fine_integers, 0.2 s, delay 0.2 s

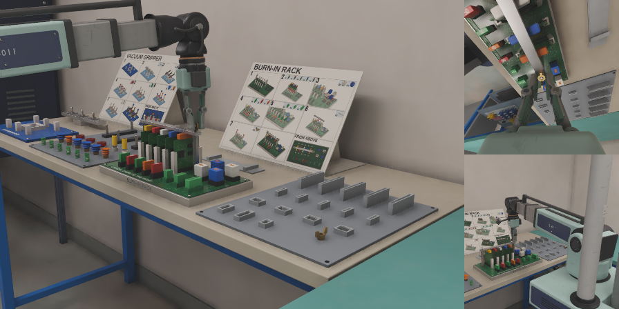R 656 -101 145, 0 -7 -100, 94 -34 2, 13. Base. Camera -149 -1077 390, 67 70 -25, 73 -69 0
65641,-10111,14534,25235,17678,-687,1291,0,0,0

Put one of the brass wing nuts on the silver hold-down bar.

65320,-9848,14319,29627,8044,-386,2509,-23,2,0
